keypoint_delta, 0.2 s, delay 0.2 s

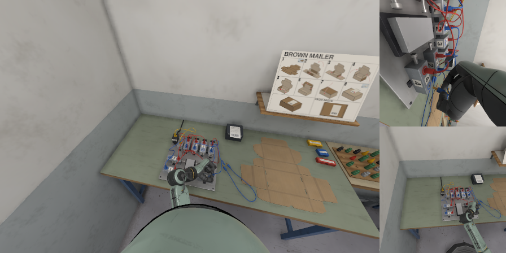R 139 745 337, 77 60 -19, 24 -1 97, 0, tips 22 43 129, 25 66 132, 8 55 74, -14 52 66. Base. Head 7 46. Camera 835, 0 72 70, 100 0 0

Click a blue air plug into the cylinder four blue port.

R502503501499499496501499505t501511494i502487492m500500500r500500500 B500500500
